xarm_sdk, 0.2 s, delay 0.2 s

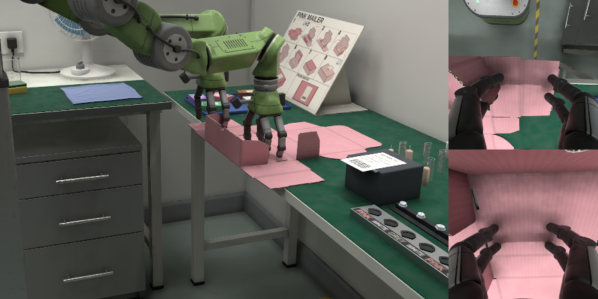R 533 -37 770, 1 1 -100, -2 100 1, 79, tips 19 -48 146, 18 46 146, -18 47 146, -18 -49 146. L 479 190 786, 0 0 -100, -1 100 0, 72, tips 18 48 147, 18 -40 147, -18 -54 146, -18 47 147. Base. Camera -136 -1403 1281, 36 87 -32, 93 -38 2
right.set_servo_cartesian([533.4, -37.0, 769.7, 179.7, 0.7, -178.9])
right.set_gripper_position(531)
right.move_thumb(18.6, -48.4, 146.4)
right.move_index(18.4, 46.4, 145.8)
right.move_middle(-18.4, 46.6, 146.2)
right.move_ring(-18.4, -49.3, 145.8)
left.set_servo_cartesian([479.2, 190.3, 785.9, -180.0, 0.2, -179.7])
left.set_gripper_position(487)
left.move_thumb(18.5, 48.0, 146.6)
left.move_index(18.4, -40.3, 146.8)
left.move_middle(-18.4, -53.9, 146.3)
left.move_ring(-18.4, 47.4, 146.9)
base.move(0.0, 0.0, 0.0)

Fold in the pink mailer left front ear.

right.set_servo_cartesian([529.7, -38.2, 753.4, 179.9, -0.2, -178.9])
right.set_gripper_position(541)
right.move_thumb(18.5, -47.8, 146.7)
right.move_index(18.4, 49.0, 147.9)
right.move_middle(-18.4, 48.5, 147.3)
right.move_ring(-18.4, -46.0, 147.9)
left.set_servo_cartesian([477.6, 133.5, 782.3, -179.9, 0.1, -178.7])
left.set_gripper_position(567)
left.move_thumb(18.4, 47.9, 146.6)
left.move_index(18.4, -53.7, 145.5)
left.move_middle(-18.4, -41.6, 146.2)
left.move_ring(-18.4, 47.3, 147.5)
base.move(0.1, 0.3, 0.0)
